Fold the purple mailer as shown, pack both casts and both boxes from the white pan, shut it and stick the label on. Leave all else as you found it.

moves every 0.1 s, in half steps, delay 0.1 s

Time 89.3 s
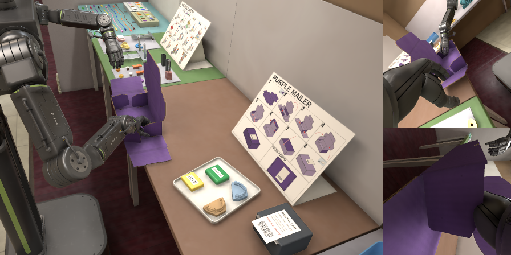C536 R469697505564574522470497595000t513532604i518542604m503543605r490543602l476543592e429649404 L421666593508598484454518587048t512491605i517431605m504430605r490430602l477428592e337618612

L510592516487502493500
L514600500486502491500
L523588469487500493500
L530566442487500493500
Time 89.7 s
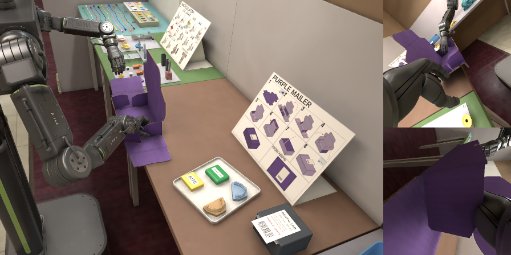C536 R469697505564574522470497595000t513532604i518542604m503543605r490543602l476543592e429649404 L422679595511597477455525586048t512491605i517431605m504430605r490430602l477428592e340629608

L536520428492504494500
L538478427494508497500
L535450427494508497500
L532440427489504494500e514500503
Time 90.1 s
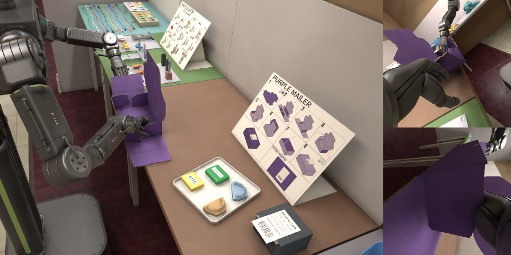C536 R469697505564574522470497595000t513532604i518542604m503543605r490543602l476543592e429649404 L428683585513595472458531585048t512491605i517431605m504431605r490430602l477428592e344634605

L528446423483502491500e510508496
L529452418478500488500m499499500e510516490
L532454413475504488500
L535456413473506487500
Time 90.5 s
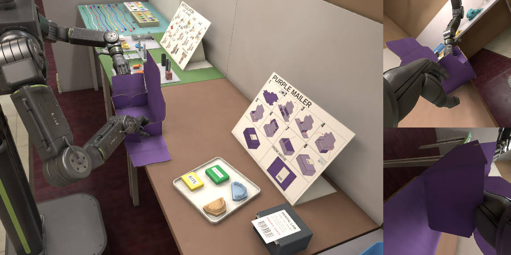C536 R469697505564574522470497595000t513532604i518542604m503543605r490543602l476543592e429649404 L432674573517592464460540583048t512491605i517430605m503431605r490430602l477428592e346636605

L533470417476506490500
L531488423480504491500
L525510431489502494500
L522526439m501499499
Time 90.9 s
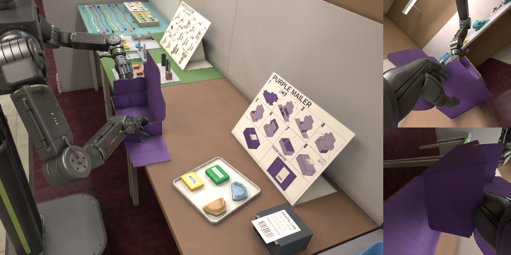C536 R469697505564574523470497595000t513532604i518542604m503543605r490543602l476543592e429649404 L438670561520586453465551578048t512491605i517431605m503431605r490430602l477428592e351642601

L518538449m501499500
L513546459i500498500m501500500
L509550472504500501500
L504552482508500503500i500499500m500501500
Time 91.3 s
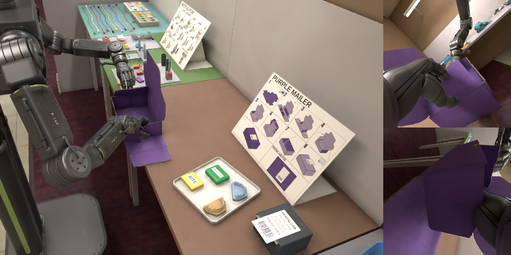C536 R469697505564574523470497595000t513532604i518542604m503543605r490543602l476543592e429649404 L440675553521585451466553578049t512491605i518430605m504430605r490430602l477428592e353646597

L503550489514500506500
L501544493520500509500
L501540496525500512500i500501500
L500536497532500513500m500504500
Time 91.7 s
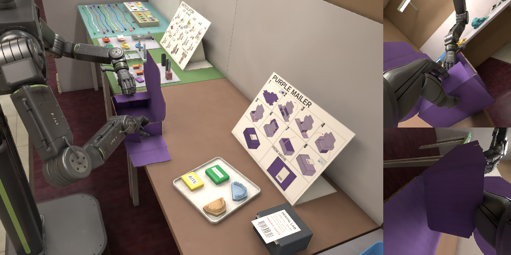C536 R469697505564574523470497595000t513532604i518542604m503543605r490543602l476543592e429649404 L441683552518588457465547581050t512491605i518429605m504428605r490430602l477428592e355647596

L499534499539500517500
L499534501544500519500m499505500
L497530506548500520500
L496526513546500519500
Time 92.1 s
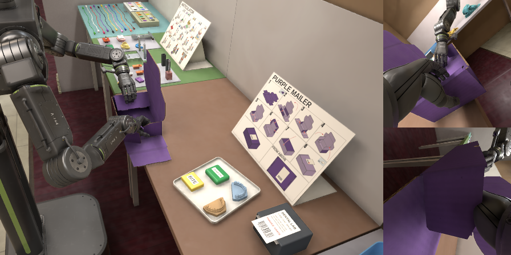C536 R469697505564573523470497595000t513532604i518542604m503543605r490543602l476543592e429649404 L440689552510596475462527588049t512491605i518430605m503430605r490430602l477428592e358645598

L497518511534500515500i500501501
hold
L499504501510500504500m501502500
Li500500499
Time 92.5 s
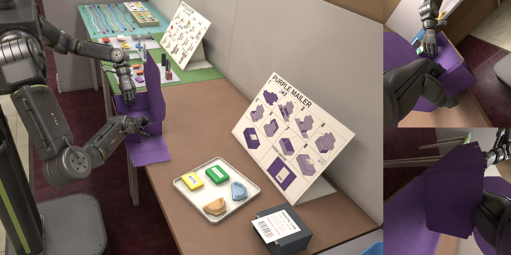C536 R469697505564574523470496595000t513532604i518542604m503543605r490543602l476543592e429649404 L440691554503600492460508591048t512491605i517430606m503431605r490430602l477428592e361644599

L500500500i500500499
hold
Rt503525488i499490496m501494497 Lt500498500i500503500m500501500r500503500l500503500
Rt505534480i499485492m501491495r501496498 L500502500501500501500t500495500i500505500m500500501r500505500l500506500
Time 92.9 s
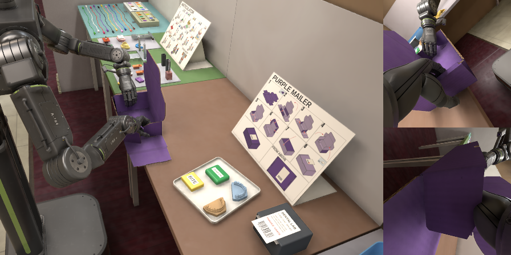C536 R469697505564574523470496595000t513532604i517542604m503543605r490543602l476543592e428649404 L440691554503600494460507592048t512491605i518430605m504431605r490430602l477428592e361643599

Rt505535479i499484492 L500502500503500503500m500500501
Rm500490495l501498499 L500502500503502503500t500495500i500499500m499500500r500499500l500505500
L500502500503502506500t500496500m500500499l500506500
L500502500503504506500t500496500i500499500
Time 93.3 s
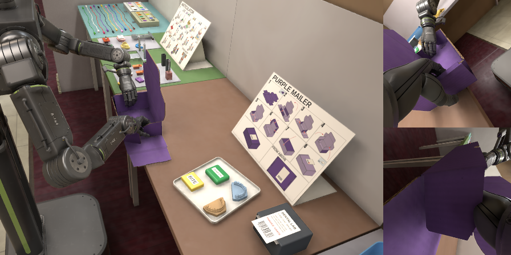C536 R469697505564574523470497595000t512533604i516542604m501543605r490543602l476543592e429649404 L440692555501600495461505592042t513486605i518431605m503430605r490431602l477435592e362643599

L500502500503502506500t500496500l500501500
L501502501504502504500t500496500
L500504503504502504500t500496500
Lt500496500
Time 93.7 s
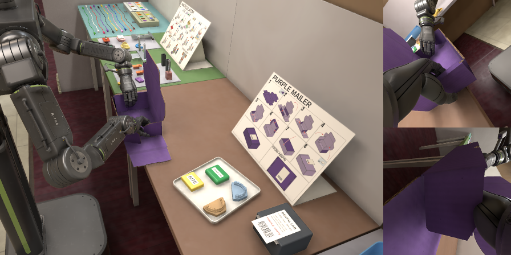C536 R469697505564574523470497595000t512533604i516542604m501542605r490543602l476543592e429649404 L440692555499600496462503593038t513481605i518431605m503430605r490430602l477436591e364643598

L500502500t500496500
Lt500496500
Lt500496500
R503510497498502513500 Lt500496500
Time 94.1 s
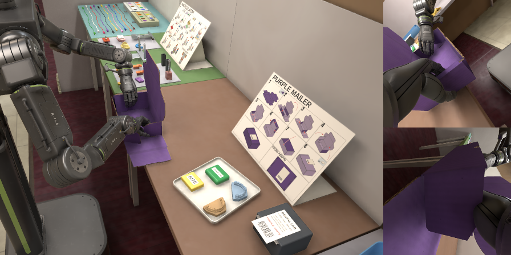C536 R469697505564574523470497595000t512533604i516542604m501542605r490543602l476543592e429649404 L440692555498600497463502593034t513477605i518431605m503430605r490430602l477436591e364643598

R503508497495500524500
R506508497493500535500 Lt500497500
R506508497491500539500 Lt500496500
R506508497491502542500t507535478i500484491m503490494r500497499l500499500
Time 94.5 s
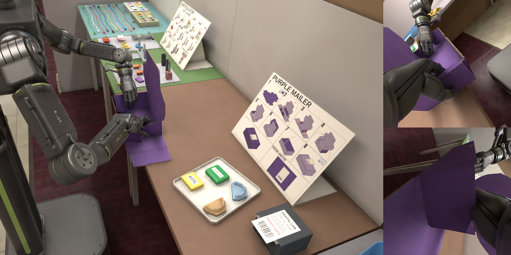C536 R469697505553582521470495595000t512533604i516542604m501542605r490542602l477543591e435645404 L440692555498600497463502593030t513473605i518431605m503430605r490430602l477436591e364643598

R506508497491502542500 Lt500496500
R506502497494502531500 Lt500496500
R503496497497500520500 Lt500499499l500499500
R501496496i499483491l499498500 L499502501t501487495i500508500m500504500r500502500
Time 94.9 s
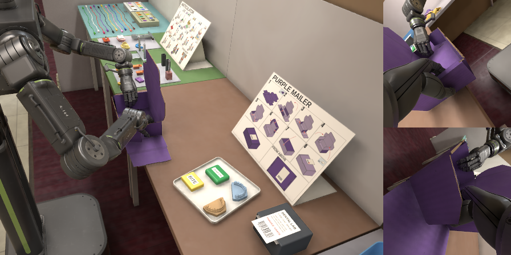C536 R469697505538591517471494596000t512533604i517543604m501542604r489543602l476543592e441641406 L440692555498600497463502593027t513470605i518431605m504430605r490430602l477435591e364643598

Lt503474487i500516498m500508499r500504499
L497500503t505466479i499522496m500512498r500506499
Lt504473483r500505499
Rt505533479i498481489l502498499 L497498503t503476485i499521494m500509498r500505500l500503500
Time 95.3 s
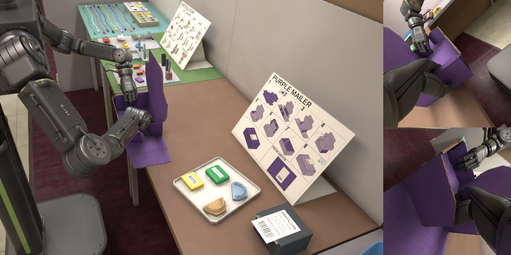C536 R469696504536591518471493595000t513534603i518544605m502542604r490542602l476541592e441641406 L440692556498600497463502593007t514457599i517439605m503437604r490435602l477434591e364643599

L497500503t503480488m500507498r500504500
Lt503480488i500517495m500506499r500504500l500504500
R497502500 L496500504t503479488r500504500l500504500
Li500518495m500506499r500504499
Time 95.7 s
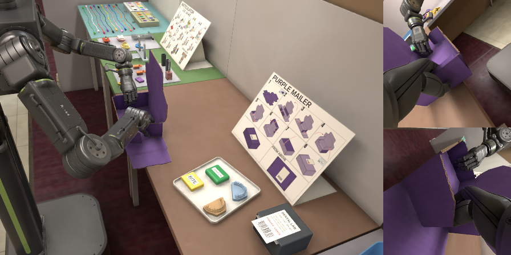C536 R469696504536592518471493596000t513534603i518544605m502542604r490542602l477541591e441641406 L440692556498600497463501593004t513457600i517441604m503439604r490438602l477437591e364643599

Lt503478487i500518494m500507498r500505499l500503500
Ri498480489l500499500 Li500519494m500508498
hold
hold
L500510497498500516500t502482490i499514496m501506498r500504499e525498497
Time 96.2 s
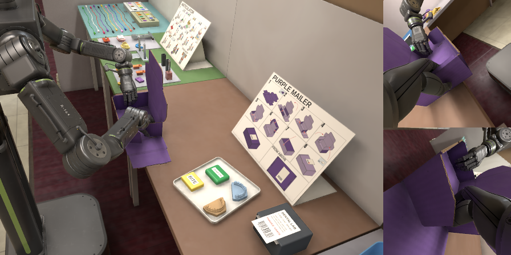C536 R469696504536592518471493595000t513534603i517544605m502542604r490542602l476541592e441641406 L440693556497600497463501593004t513457601i519441605m503440604r489439602l477438591e364643599

L500518492500500528500t501487494i499512497m501505499r500503500e547496493
L502526490500500534500t501489495i499511497m500504499e557494492
L503530492501500530500t501491496m500503499r500502500e550494491
L500532494t501491496i499508498m500501500e535496493
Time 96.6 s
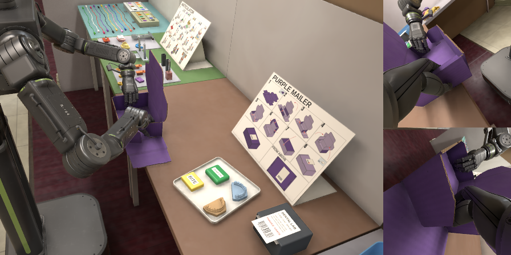C536 R469696505536592518471493595000t513534603i517544605m501542604r490542602l476541592e441641406 L440695555484599497463497593005t513460603i518443604m503441604r489441602l477440591e370642598

L499528496t501491496i499506499e521496496
Lt502487494i500504500r500502500l500501500e510498499
Rt505533480i499479488m503489494l500499500 Li500503500
Lt502487494m500499500
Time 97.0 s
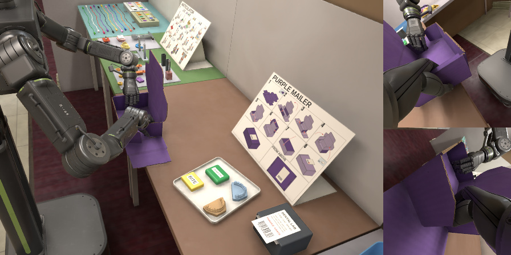C536 R469696504536591518471493595000t513534603i517544605m502542604r490542602l476541592e441641406 L440696555482598498463496593006t513461603i518443605m504441604r489442602l477441591e372640599

hold
Lr500502500
Rt504533480m502490495 Lt501488495
L496520496498498510500
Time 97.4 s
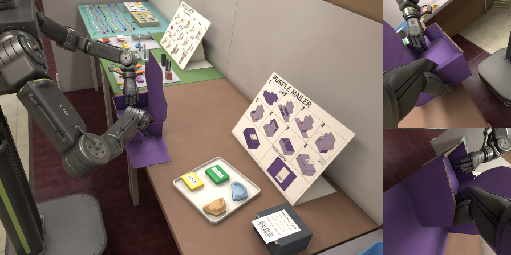C536 R469696504536591518471493595000t513534603i517544605m502542604r490542602l476541592e441641406 L440696555483598498464496593006t514461603i518443605m504441604r489442602l477441591e372640599

Lt500492497i500501500m500499501
Ri499479487m503489493 Lt500495498i500499500m500498501
L496522499t500497499i500498500r500501500
L496528499t500498499i500497500m500498500
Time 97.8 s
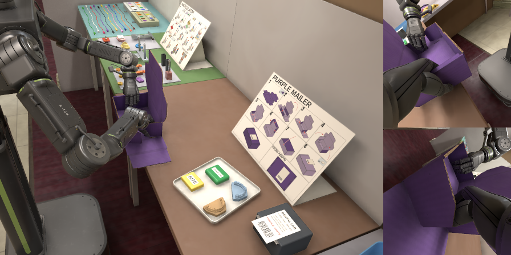C536 R469696504536591518471493595000t512534603i517543604m503542604r490542602l476541592e441641406 L440696555482598498463496593009t513462603i518442605m504439605r489442602l477441591e372640599

Rm501491496r500498499l500499499 L496530499t500499499
Lt500499500i500498500m500498500
L494522500t500498499i500498500r500499500
L493510504t500498499
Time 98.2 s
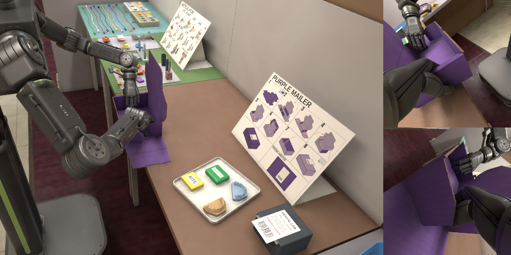C536 R469696504536591518471493595000t513534603i517543604m503542605r489542602l475542592e441641406 L440697554483598499463495593014t513466604i518440605m504438605r489443602l476441591e372641598

L493504504e507492504
L493502504t500498500
Lt500498500
hold
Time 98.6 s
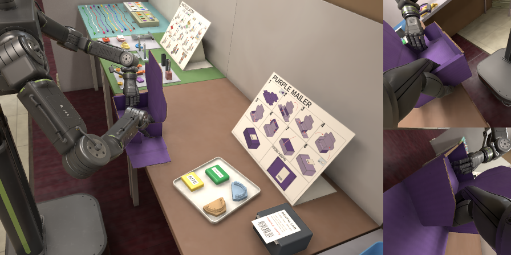C536 R469696504536592518471493595000t513534603i517543604m503542605r489542602l476542592e441641406 L440696555481598498464494593015t512465604i518439605m504437605r489442602l476441591e373640599

hold
hold
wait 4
Rm502490494r500498500l501498499
hold
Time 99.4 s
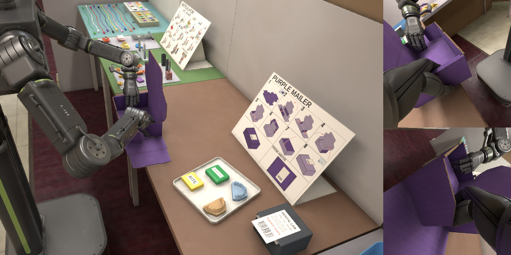C536 R469696504536592518471493595000t513534603i517543604m502542605r489542602l476541592e441641406 L440696555480598498464494593015t512465604i518439605m504437605r489442602l477441591e373639599

hold
hold
Ri498479487m503489494r501497499
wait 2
Rm501491495r501497499
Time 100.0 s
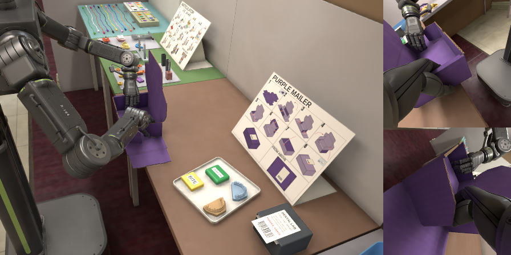C536 R469696504536592518471493595000t513534604i518543604m503542604r489542603l476541592e441641406 L440696555480598498464494593015t512465604i518439605m504437605r489442602l477441591e373639599

hold
hold
Rm503489494
hold
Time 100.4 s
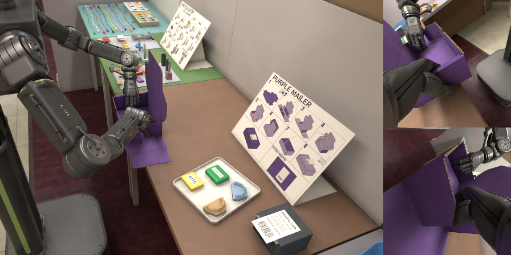C536 R469696504536592518471493595000t513534604i518543604m502542604r489542603l476541592e441641406 L440696555480598498464494593015t512465604i518439605m504437605r489442602l477441591e373639599

hold
Rt504533481i498478487m501491496r500496498
hold
hold
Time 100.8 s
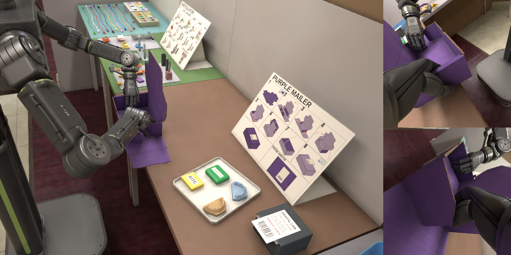C536 R469696504536592518471493595000t513533604i517543604m501542605r489541603l476541592e441641406 L440696555480598498464494593015t512465604i518439605m504437605r489442602l477441591e373639599

Rm503489493
hold
hold
Rt504533480m501492496l500499500
hold
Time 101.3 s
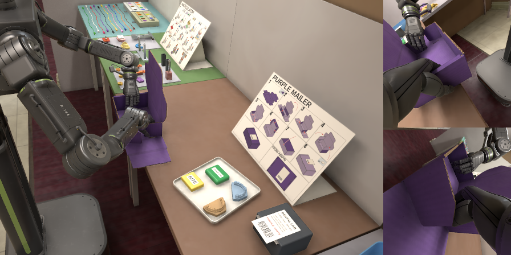C536 R469696504536592518471493595000t513533604i517543604m503542604r488541602l476541592e441641406 L440696555480598498464494593015t512465604i518439605m504437605r489442602l477441591e373639599

hold
Rm502490494
hold
hold
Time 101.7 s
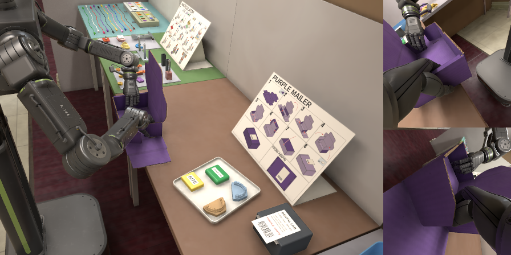C536 R469696504536592518471493595000t513533604i517543604m504542605r488541602l476541592e441641406 L440696555480598498464494593015t512465604i518439605m504437605r489442602l477441591e373639599

Rt503533480i499478486m500493496
Rm499494497
hold
Rm501492496r502496498
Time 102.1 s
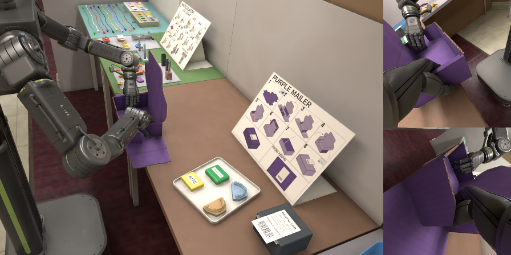C536 R469696504536592518471493595000t512533604i517543604m503542605r488541602l476541592e441641406 L440696555480598498464494593015t512465604i518439605m504437605r489442602l477441591e373639599

Rm502491495
R500500500 L497502500t500504501i500497501m500497501r500497500l500496501
R499496499m499494498 L501496499t500520502i500489501m500490501r500488501l500490501
Rm497498500 L501494499t500533501i500483501m500484501r500483501l500482499
